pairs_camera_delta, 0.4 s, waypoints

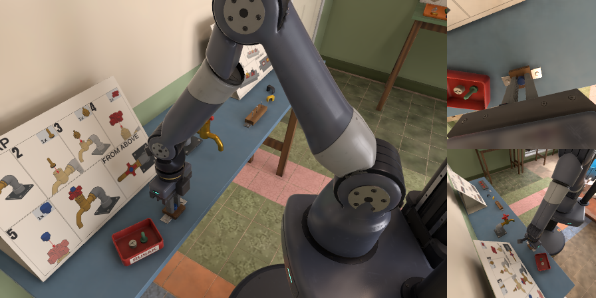R -132 148 821, -6 75 66, 50 -55 67, 16. Camera 686, 6 -75 -66

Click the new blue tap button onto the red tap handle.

position x=+5 y=-37 z=-22 rotation rx=-0.3 ry=-0.1 rz=+0.3 grip=-16
